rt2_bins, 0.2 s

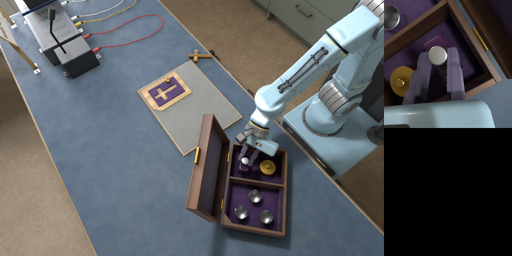R 510 -5 79, 67 28 -69, 39 -92 1, 22. Camera 760 185 890, -20 -41 -89, -83 56 -7

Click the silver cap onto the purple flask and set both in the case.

0 128 128 126 128 128 128 213
